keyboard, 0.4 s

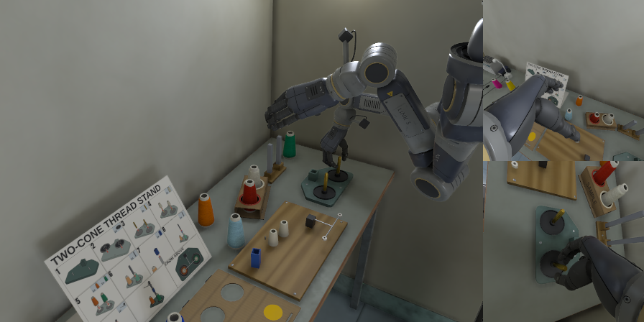R 342 794 1272, 35 93 15, -85 38 -37, 26, tips 15 26 124, 24 68 125, 6 67 126, -10 40 66, -21 39 59. L 115 412 876, -15 80 58, 98 4 19, 96, tips 15 12 123, 21 -106 124, 4 -106 125, -13 -107 122, -28 -104 102. Base. Camera 865, -1 53 85, 100 2 0

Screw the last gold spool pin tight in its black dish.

R> f1 s1 q47
